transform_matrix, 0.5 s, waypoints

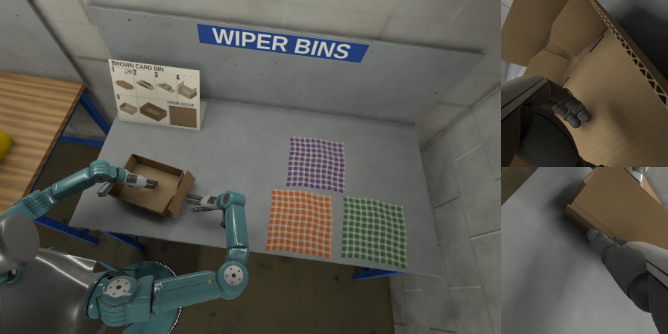R 447 -351 850, -7 0 -100, 23 97 -1, 33, tips 55 104 75, 27 146 94, 6 159 94. L 503 -29 839, 25 3 -97, -12 99 0, 60, tips 15 -8 124, 21 -80 125, 4 -85 125. Base. Camera 139 -542 1978, 44 5 -90, 21 -98 5
right matrix: -0.971 0.230 -0.068 0.447 0.230 0.973 0.004 -0.351 0.067 -0.012 -0.998 0.850; gripper: 0.033; thumb: 0.055 0.104 0.075; index: 0.027 0.146 0.094; middle: 0.006 0.159 0.094
left matrix: -0.962 -0.118 0.247 0.503 -0.115 0.993 0.026 -0.029 -0.249 -0.003 -0.969 0.839; gripper: 0.060; thumb: 0.015 -0.008 0.124; index: 0.021 -0.080 0.125; middle: 0.004 -0.085 0.125
base: 0.000 0.000 0.000

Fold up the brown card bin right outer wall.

right matrix: -0.971 0.231 -0.067 0.449 0.231 0.973 0.014 -0.346 0.068 -0.002 -0.998 0.858; gripper: 0.032; index: 0.027 0.143 0.097; middle: 0.004 0.158 0.096
left matrix: -0.965 -0.117 0.237 0.503 -0.104 0.993 0.064 -0.025 -0.242 0.037 -0.970 0.825; gripper: 0.064; index: 0.024 -0.090 0.126
